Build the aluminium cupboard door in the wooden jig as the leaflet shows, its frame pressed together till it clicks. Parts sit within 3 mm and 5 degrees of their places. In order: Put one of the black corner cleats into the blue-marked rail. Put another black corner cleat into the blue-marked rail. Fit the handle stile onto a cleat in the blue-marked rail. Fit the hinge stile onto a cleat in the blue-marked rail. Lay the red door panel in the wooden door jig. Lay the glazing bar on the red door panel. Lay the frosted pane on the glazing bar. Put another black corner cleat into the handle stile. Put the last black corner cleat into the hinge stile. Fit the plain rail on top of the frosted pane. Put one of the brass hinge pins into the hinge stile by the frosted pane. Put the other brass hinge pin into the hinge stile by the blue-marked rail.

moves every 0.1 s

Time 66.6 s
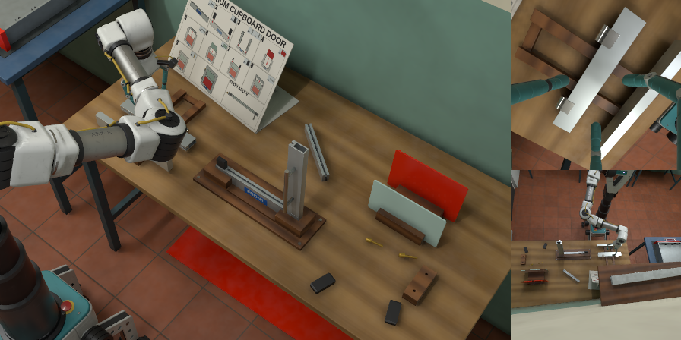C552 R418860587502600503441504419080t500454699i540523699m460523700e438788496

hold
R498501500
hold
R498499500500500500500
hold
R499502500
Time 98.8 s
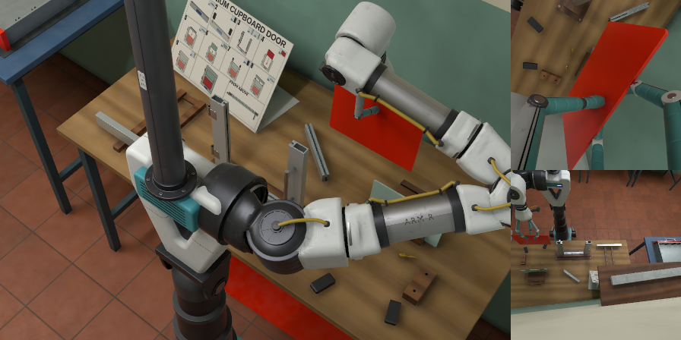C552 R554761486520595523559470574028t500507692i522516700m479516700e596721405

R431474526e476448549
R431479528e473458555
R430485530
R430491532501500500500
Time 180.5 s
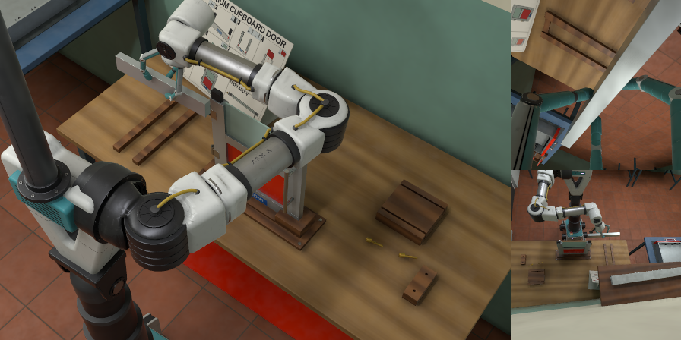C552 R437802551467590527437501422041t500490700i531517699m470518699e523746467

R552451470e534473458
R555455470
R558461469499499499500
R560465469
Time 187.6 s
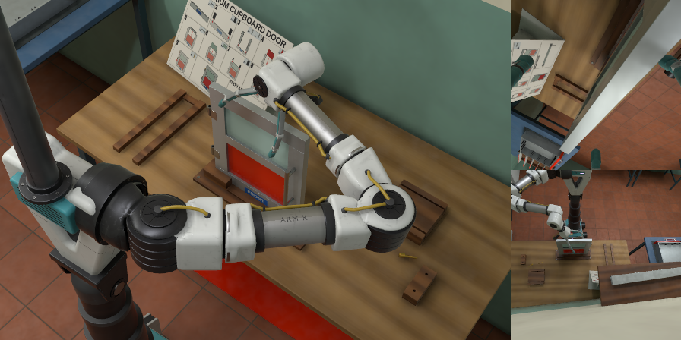C552 R495805524472590534434508425175t500404699i583548699m417548699e547749414

hold
R499496498t500503500i497498500m503498500
R501491496t500509500i492495500m507496500
R504481493t500513500i489494500m510494500
R507470489t500512500i490494500m510494500
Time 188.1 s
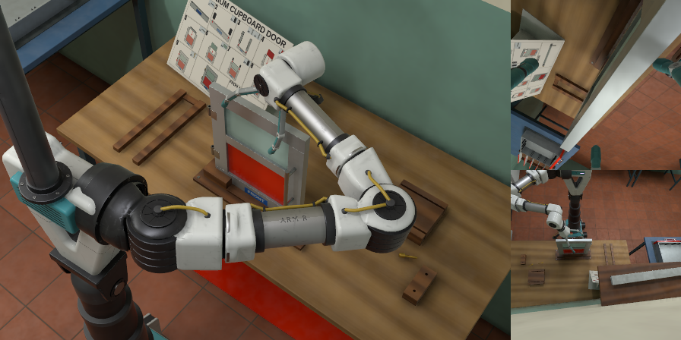C552 R496804523472590534434508425161t500413699i575543699m424544700e547748413

R512456484t500512500i490494500m510494500
R516446479t500512500i490494500m510494500
R525443475500500500500t500512500i489494500m510494500
R534447472t500512500i489494500m510494500
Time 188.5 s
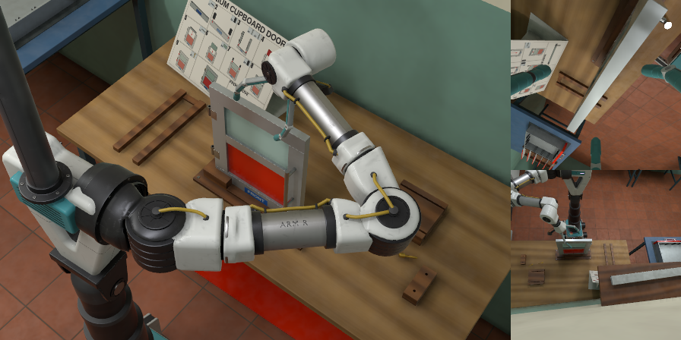C552 R501789517473590534434509425130t500429699i562536699m437536700e547743407

R546460471t500512500i489494500m510494500e500486463
R555474470t500512500i489494500m510494500e499490460
R560490470t500512500i489494500m510494500
R563502471t500512500i490494500m510494500
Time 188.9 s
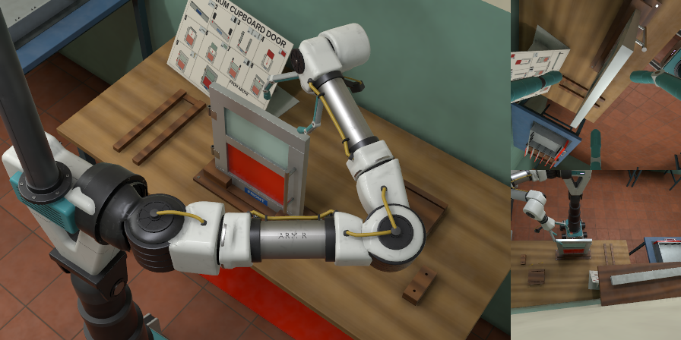C552 R516780508473590535434509425099t500445699i548528699m450528700e547739396

R563513472498500498500t500512500i490494500m510494500
R562521474496500495500t500512490i490494492m511494498
R558528476495500493500t500512479i490494483m511494488
R556534477494500491500t500512470i490494473m510494478
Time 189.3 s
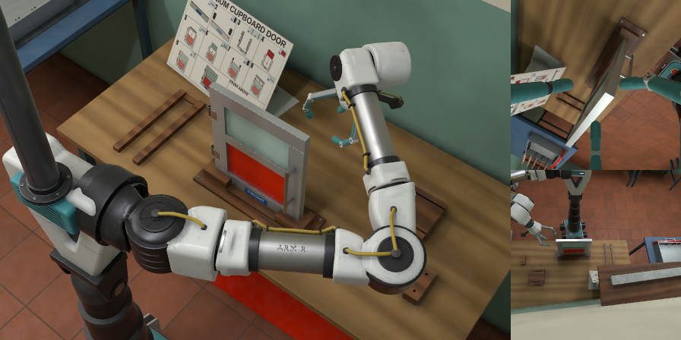C552 R533784500474591533434508425070t500460693i535520695m462521698e546742388

R552540478493500491500t500511479i491494477m510494472
R550544479493500490500t500511490i491495486m509495480
R547548481493500490500t500510498i492495495m509495490e499508493
R544552482493501490500t500505500m507496498
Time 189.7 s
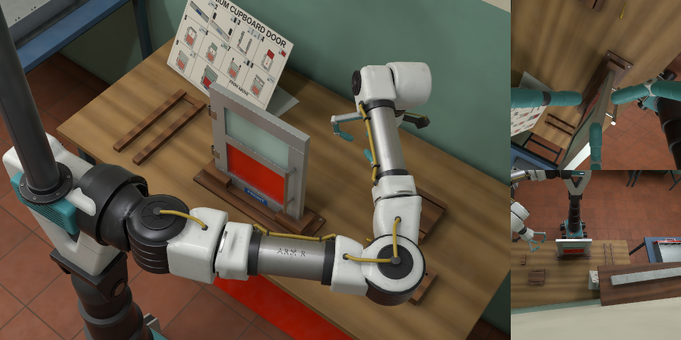C552 R552799492483595525435509424035t500477668i521512668m478512668e546745385

R541554483493500490500t500503500i496498500
R538557484493500490500t500503499i497498499m502499499
R535559485493500491500t500501500i499500500m501500500
R533561486494500491500
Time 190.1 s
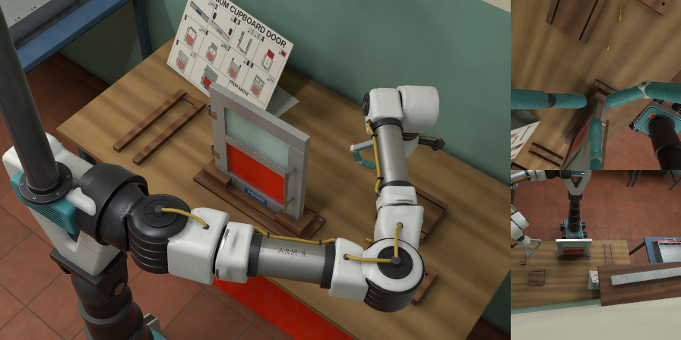C552 R566816486492598518436509424026t500481667i517510667m483510667e546748385

R531563487494500491500
R529564488494500491500e500514507
R526565489494500491500
R524565490494500491500
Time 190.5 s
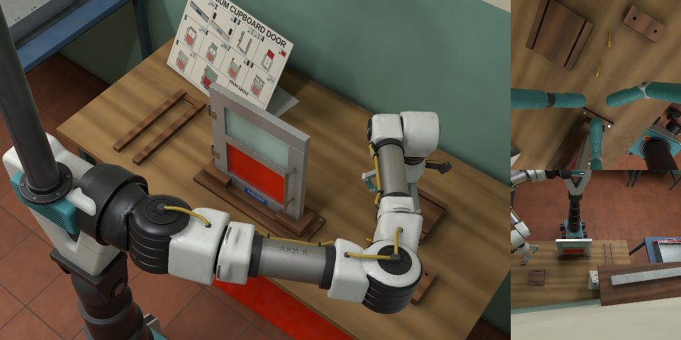C552 R575834482499599512437508423027t500481668i517510667m483510667e546753387

R522567491494500491500
R520568491494500491500
R518569492494500491500
R516568493495500492500
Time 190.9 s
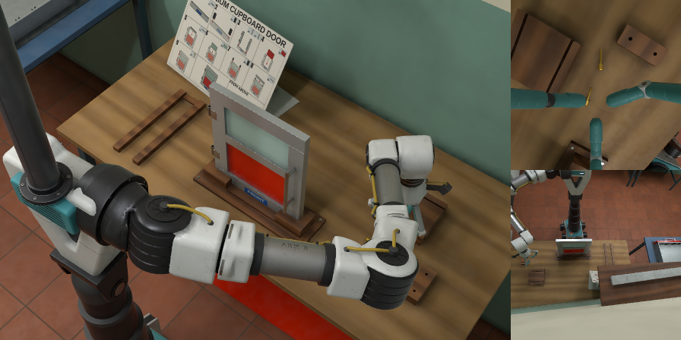C552 R583857479508600504438508422027t500481668i517510667m483510667e546759393

R512563495495500493500
R508555496496500493500
R505541497497500494500
R502529498498500495500
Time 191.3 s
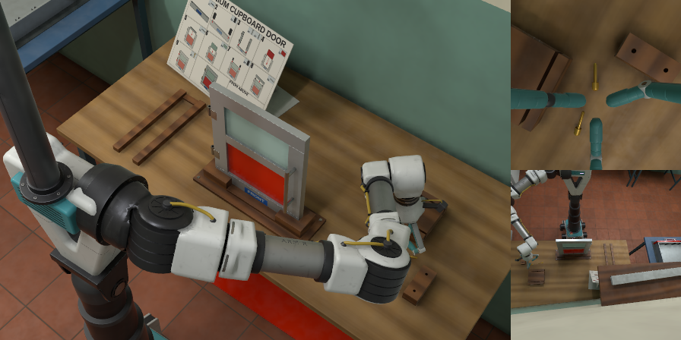C552 R587876477515599499438508422027t500481668i517510667m483510667e545767399

R500516499
hold
hold
hold
